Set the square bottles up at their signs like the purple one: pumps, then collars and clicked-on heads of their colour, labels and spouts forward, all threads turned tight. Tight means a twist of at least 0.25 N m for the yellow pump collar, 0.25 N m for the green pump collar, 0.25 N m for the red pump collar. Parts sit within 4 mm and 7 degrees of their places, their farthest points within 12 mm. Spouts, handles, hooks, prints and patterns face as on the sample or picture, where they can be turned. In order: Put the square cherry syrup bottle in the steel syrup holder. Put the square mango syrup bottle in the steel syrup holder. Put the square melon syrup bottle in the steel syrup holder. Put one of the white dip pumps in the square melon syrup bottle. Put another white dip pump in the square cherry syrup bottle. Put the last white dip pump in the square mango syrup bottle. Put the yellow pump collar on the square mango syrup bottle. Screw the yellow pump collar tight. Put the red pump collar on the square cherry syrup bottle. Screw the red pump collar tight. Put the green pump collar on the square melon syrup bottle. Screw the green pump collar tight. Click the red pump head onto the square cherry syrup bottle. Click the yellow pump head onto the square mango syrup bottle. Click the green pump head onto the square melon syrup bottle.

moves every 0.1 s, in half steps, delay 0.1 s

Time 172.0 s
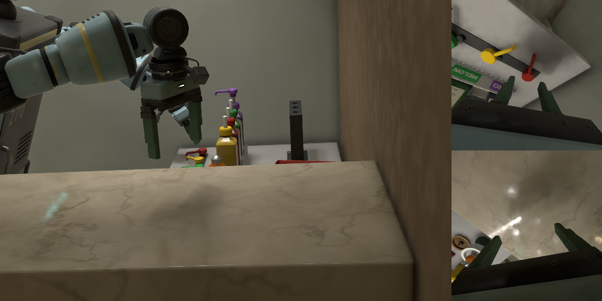C517 R468589559499600501443500418110e395551544 L459660822540591510474501596048e372569818

L511520506502498500500
L517534508
L521542508502496498500
L519538506e529518490
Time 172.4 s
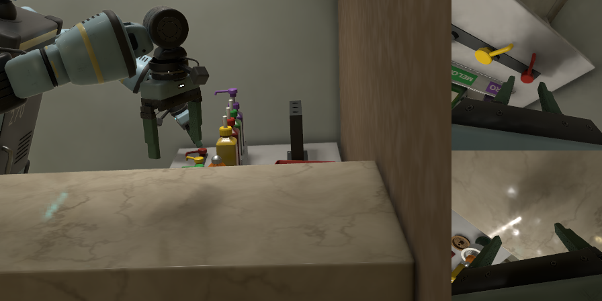C517 R468589559499600501443500418110e395551544 L461664823539591511473500596048e375572817

L511528504
L508512502
hold
hold
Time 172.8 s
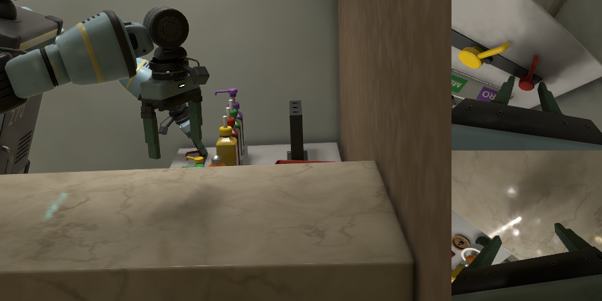C517 R468589559499600501443500418110e395551544 L464671824539591512471500596048e380575816

hold
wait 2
L500500500500500500472
hold
hold
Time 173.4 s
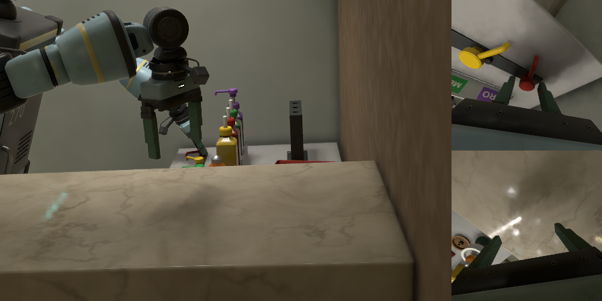C517 R468589559499600501443500418110e395551544 L464670824540591512471500596040e380575816

L500500500
L500492500
L500478500
L501454496
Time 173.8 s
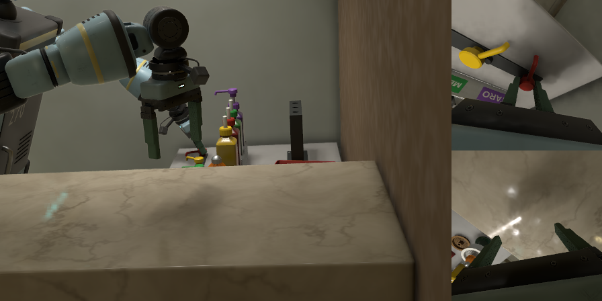C517 R468590559499600501443500418110e395551544 L464670824540591512472500596029e380575816

L504428489500504500500
L509412469500510500500
L516404442500512502500
L522404425500514502500
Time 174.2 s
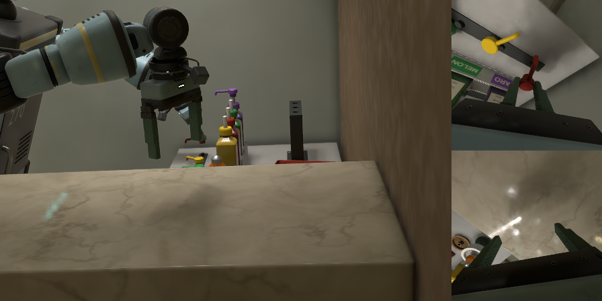C517 R468589559499600501443500418110e395551544 L465656821540591511475500597029e375570818

L525406421500514500500
L526410418500514500500
L526414416500514500500
L527416412500514500500
